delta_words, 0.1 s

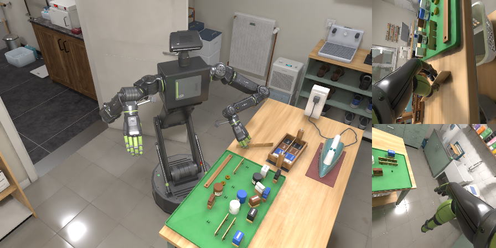R -208 906 949, 0 100 0, 19 0 -98, 96, tips 15 -12 123, 21 106 124, 4 106 125, -13 107 122, -28 104 102. L 361 1230 1281, 54 84 -2, -7 6 100, 12, tips 15 -33 124, 24 -61 125, 7 -61 125, -10 -41 63, -22 -39 58. Base. Camera 1256, 0 64 77, 100 0 0

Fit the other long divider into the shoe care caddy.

R right 0 tipaway 0t500500500 L right 18 up 1 away 1 tipleft 7t500500500i500500500m500500500r500500502l500500500 B500500500
